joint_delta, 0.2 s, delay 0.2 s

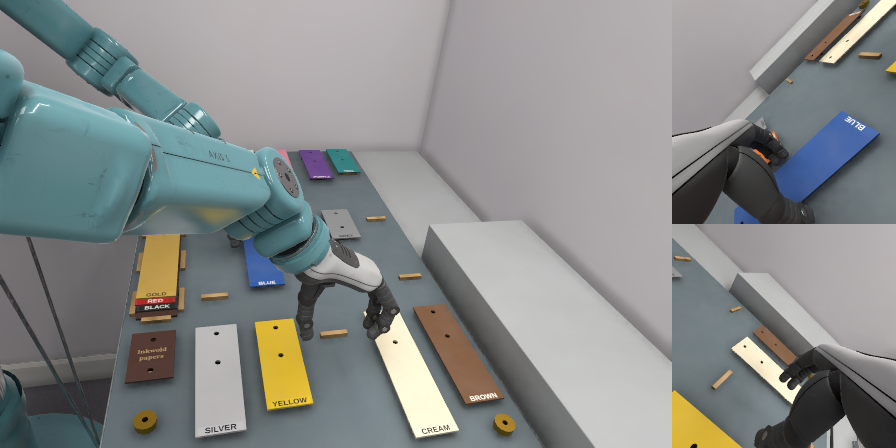R joints 85 41 -113 90 40 -46 79, 560 -228 105, 0 0 -100, 100 0 0, 64, tips 15 7 125, 21 87 126, 4 87 125. L joints 44 20 -71 88 10 -71 68, 496 71 35, 0 0 -100, -100 0 0, 65, tips 15 -6 125, 21 -86 126, 4 -87 125. Torso joints 385. Base. Camera 413 -629 512, 26 81 -52, 97 -24 10

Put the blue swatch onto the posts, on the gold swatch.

R500500500500500500500501t500500500i500500500m500499500 L494496498486491514503501t500500500i500500500m500500500
